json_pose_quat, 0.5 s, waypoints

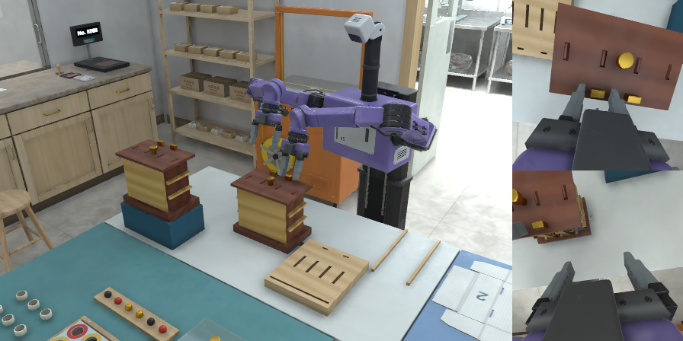R 414 -221 271, 35 7 -94, 19 -98 0, 94. L 478 -17 228, 34 5 -94, 18 -98 1, 46. Base. Camera 1580 1065 1009, -59 -68 -44, -74 67 -3
{"right": {"position": [0.414, -0.221, 0.271], "rotation": [0.017, -0.980, -0.093, -0.178], "gripper": 0.094}, "left": {"position": [0.478, -0.017, 0.228], "rotation": [0.010, -0.981, -0.089, -0.174], "gripper": 0.046}, "base": [0.000, 0.000, 0.000]}

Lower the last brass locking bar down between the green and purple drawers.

{"right": {"rotation": [0.017, -0.980, -0.093, -0.177]}, "left": {"position": [0.474, 0.011, 0.289], "rotation": [-0.001, -0.986, 0.008, -0.168], "gripper": 0.087}}
